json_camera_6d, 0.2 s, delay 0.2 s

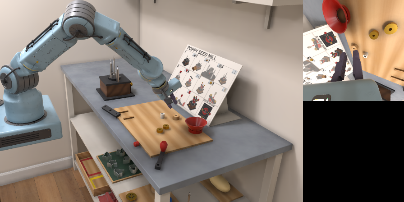R 80 15 1275, 44 71 55, -79 60 -15, 17. Camera 644, 2 -92 -40
{"arm": {"position": [0.080, 0.015, 1.275], "rotation": [0.433, 0.373, -0.820, -0.789, 0.597, -0.146], "gripper": 0.017}}

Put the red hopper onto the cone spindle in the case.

{"arm": {"position": [0.125, 0.073, 1.241], "rotation": [0.434, 0.370, -0.821, -0.764, 0.634, -0.118], "gripper": 0.018}}
